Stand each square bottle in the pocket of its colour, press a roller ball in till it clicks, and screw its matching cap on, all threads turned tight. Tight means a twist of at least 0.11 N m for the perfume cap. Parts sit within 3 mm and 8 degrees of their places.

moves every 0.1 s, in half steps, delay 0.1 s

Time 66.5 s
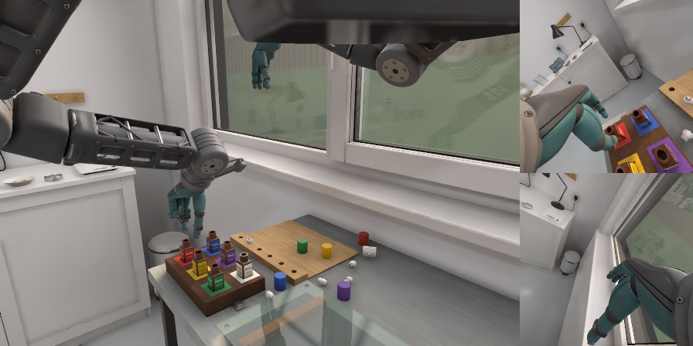C516 R500503508500600501472499596096t515488623i521606624m504606625r487607622e580491441 L460581428493600494564500423024t515480624i515426626m506457572r490459564e411505351

L614512533473474527500r500500501e641568612
L607544530472474523500m500500501e652554597
L592562525476476520500
L562570518483484514500
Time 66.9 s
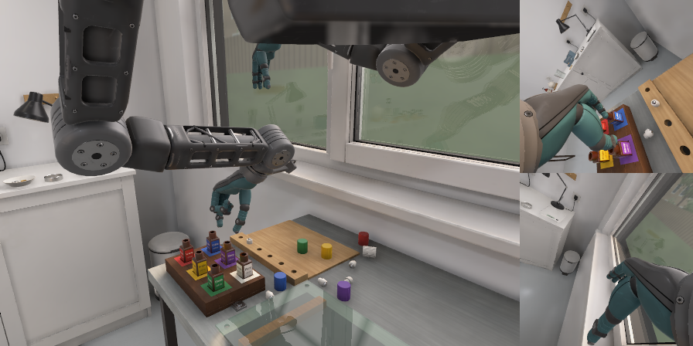C516 R501503509500600501472499596096t515488623i521606624m504606625r487607622e579491441 L483586434478593471579499438023t515480624i515427626m506457574r490459565e445519376

L537566510490492509500
L514550504
L504532502
L500516500
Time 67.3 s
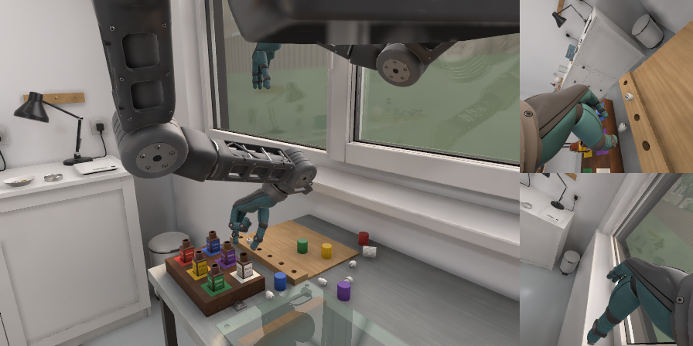C516 R501503509500600501472499596096t515488623i521606624m504606625r487607622e579491441 L489596435475591466581500441023t515480624i515427626m506457574r490459566e456521379

hold
hold
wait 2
L499508502500504500500t500496500i500505500
L501516503500508500500
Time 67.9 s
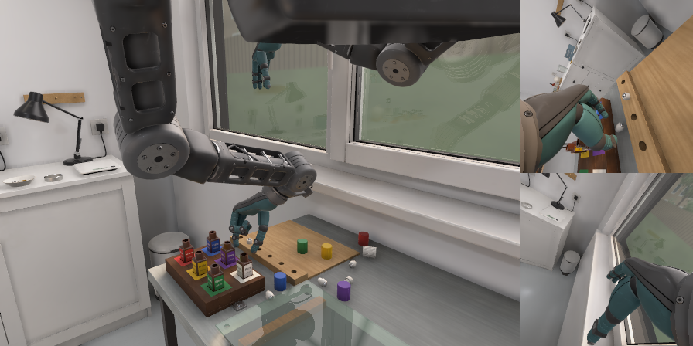C516 R501503509500600501472499596096t515488623i521606624m504606625r487607622e579491441 L488597435476591466581500441023t515480624i515427626m506457574r490459566e457521379

L501528503500510500500t500496500
L502536501500508500500t500495499i500507498
L502532501t501481495i502520494m500500498r500500498
L503522499t500495499i500506499m499500500r500501500
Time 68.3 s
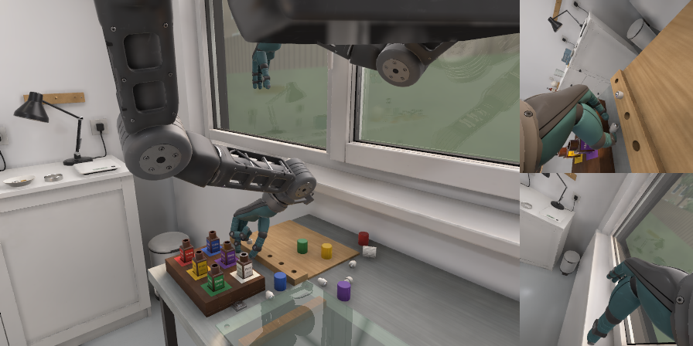C516 R501503509500600501472499596096t515488623i521606624m504606625r487607622e579491441 L488603436473591467577500436014t515474624i515434625m506457574r490459565e460522378

L500510500t501487497i502512497m500500498r500500498
Lt500510503i499487503m500500501r500500502
Lt500510503i499486503
Lt500512503i498484503
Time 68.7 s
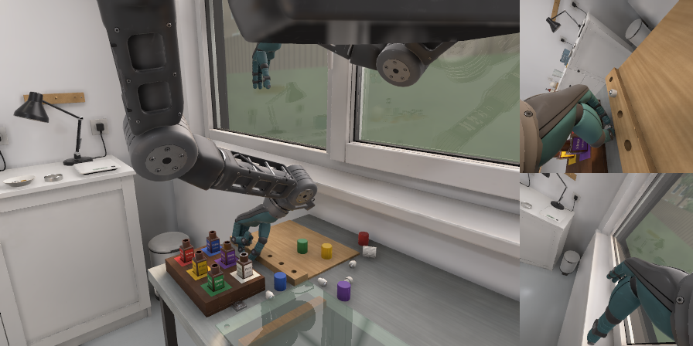C516 R501503509500600501472499596096t515488623i521606624m504606625r487607622e579491441 L489605436474591468577500436003t515467623i516442623m506457573r490460564e460522378

Lt500504500i499496500
Lt500499499
Li500503499
Li500502500
Lt500495500i500504500
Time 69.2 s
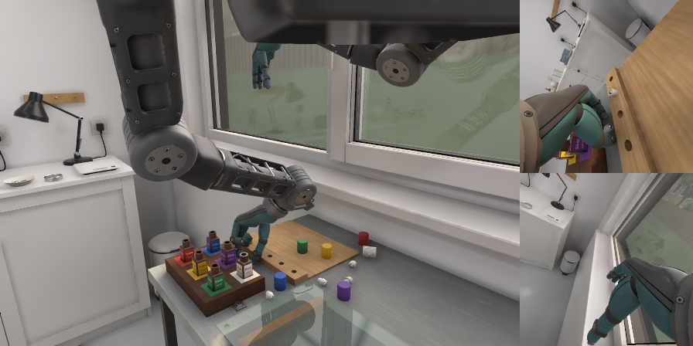C516 R501503509500600501472499596096t515488623i521606624m504606625r487607622e579491441 L489605436474591468577500436017t515475624i515431625m506457574r490460566e460522378

Lt500496500i500504500
Lt500496500i500505500
Lt500496500i500505500
Li500505500
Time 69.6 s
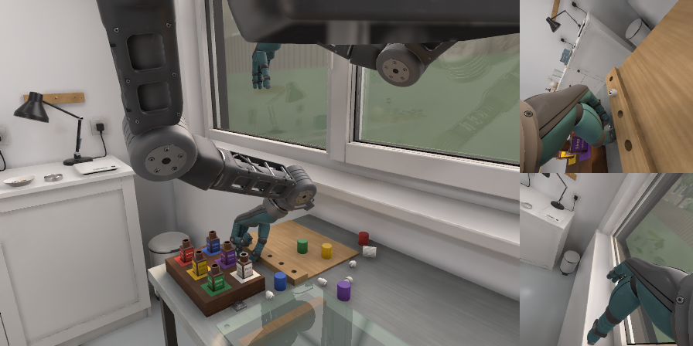C516 R501503509500600501472499596096t515488623i521606624m504606625r487607622e579491441 L489605436474591468577500436011t515471624i515435625m506457574r490460566e460522378

Lt500496500i501505500
Lt500496500i501505500
Lt500496500i501505500
L500498500t500498499i500503499
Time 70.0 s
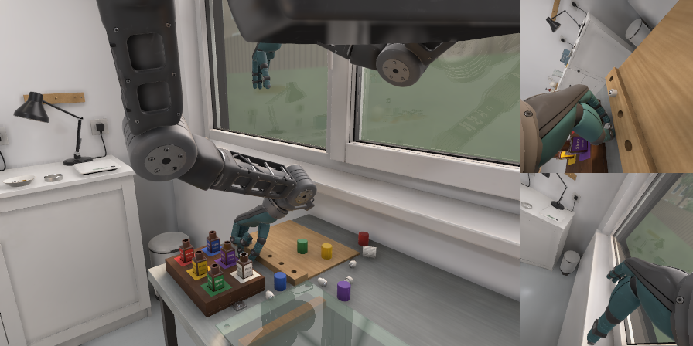C516 R501503509500600501472499596096t515488623i521606624m504606625r487607622e579491441 L489605436474591468577500436004t515468625i516440626m506457574r490460566e460522378

L500488500t501494498i501507497m500500499r500500498
L498474499501502498500t501490497i501510496m500500497r500500497e475494502
L495450498503504488500t501489497
L490432493505508474500t501488497i501510497m500500497r500500497
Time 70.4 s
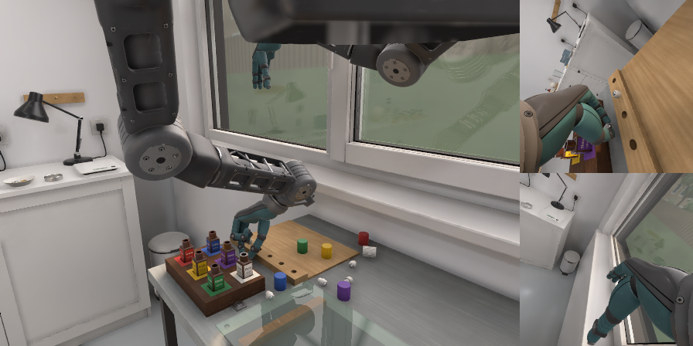C516 R501503509500600501472499596096t515488623i521606624m504606625r487607622e579491441 L489602436474591468577499436003t515467624i516442625m506457572r490459564e458522378

L480424487505512454500m500500497r500500497
L470426483502516435500m500500497
L460432476495514421500m500500497r500500497e363458418
L456438472490510413500e375448412
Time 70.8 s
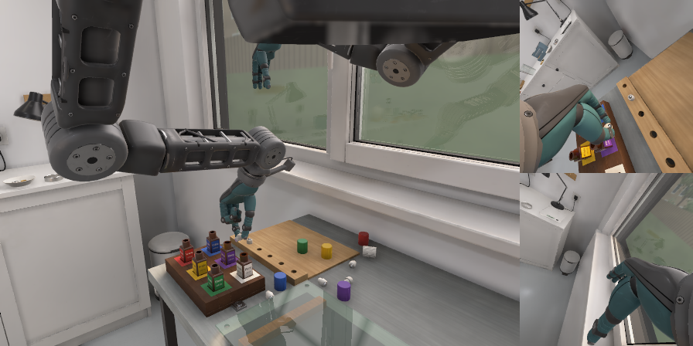C516 R501503509500600501472499596096t515488623i521606624m504606625r487607622e579491441 L485585432513594470563469429003t515467624i516441625m507456568r490459561e429516365

L450448465489502410500m500500497r500499497e392442402
L442458457495498412500
L439472449518496425500
L438484447542494440500m500500497r500499498
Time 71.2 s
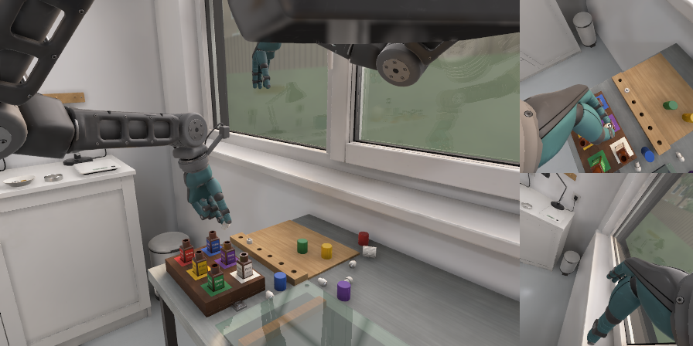C516 R500503509500600501472499596096t515488623i521606624m504606625r487607622e580491441 L475575424562572468534439428003t515467624i516441625m507456566r490458558e409504343

L453494453547494457500
L469500471540496474500
L483504484532500481500m500499499r499499499
L487506485529500484500
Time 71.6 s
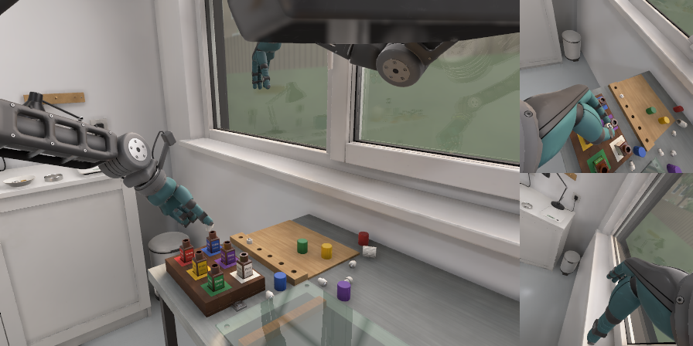C516 R501503509500600501472499596096t515488623i521606624m504606625r487607622e580491441 L469574418578562489523456413003t515467624i516441625m507456563r490457556e402493327

L486508483528500486500t501492497i501508497
L487508485530502487500t501496499i501504499m500500501r500500501
L488510488531504485500m500500502r500501502e535538450
L490512489531506485500m500500503r501501503e562566433
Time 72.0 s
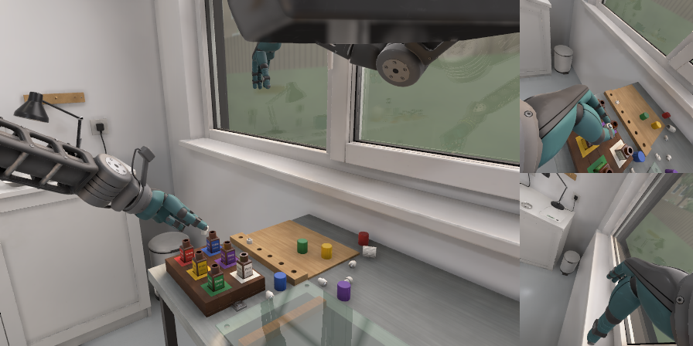C516 R500503509500600501472499596096t515488623i521606624m504606625r487607622e580491441 L466575416584555500518472406004t515467624i516441625m507455564r489457556e405495320

L489514486531506483500
L488514488531506483500
L487518490532506488500m500501501
L489524491529504493500t501494498i500506498e573556482
